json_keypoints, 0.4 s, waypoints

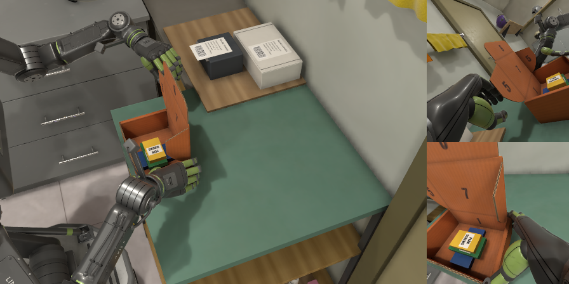R 410 -79 810, -9 67 -74, 99 1 -10, 96, tips 20 -36 108, 23 130 107, 4 127 111, -12 124 110, -29 119 90. L 504 162 876, 25 -62 -74, -28 69 -67, 19, tips 15 -28 125, 21 -62 125, 4 -63 125, -12 -64 122, -28 -66 109. Base. Camera 295 -752 1728, 22 60 -77, 93 -37 -1
{"right": {"points": [420.6, -159.5, 898.9, 352.7, -79.9, 816.3, 468.0, -78.2, 804.5], "thumb": [20.0, -35.8, 107.6], "index": [23.4, 129.6, 107.2], "middle": [3.9, 126.5, 111.2], "ring": [-12.2, 124.1, 110.4], "little": [-28.9, 119.2, 90.1]}, "left": {"points": [473.7, 236.6, 964.5, 498.5, 175.1, 862.6, 509.4, 148.4, 888.8], "thumb": [15.3, -28.3, 124.6], "index": [20.7, -62.1, 124.9], "middle": [4.2, -62.7, 124.6], "ring": [-12.2, -63.7, 121.6], "little": [-27.7, -65.6, 109.2]}, "base": [0.0, 0.0, 0.000]}

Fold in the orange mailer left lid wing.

{"right": {"points": [418.3, -156.4, 887.0, 350.1, -76.7, 804.7, 465.4, -75.4, 792.3], "thumb": [14.9, -29.8, 111.2], "index": [21.0, 126.1, 109.6], "middle": [3.7, 126.4, 111.2], "ring": [-12.3, 123.1, 111.2], "little": [-28.9, 119.4, 90.6]}, "left": {"points": [469.0, 234.8, 965.0, 494.5, 174.0, 863.0, 505.2, 147.6, 888.6], "thumb": [15.3, -30.5, 124.6], "index": [20.7, -62.6, 125.9], "middle": [4.3, -63.1, 125.8], "ring": [-12.2, -63.6, 121.6], "little": [-27.8, -64.9, 109.2]}, "base": [0.2, -0.1, 0.000]}
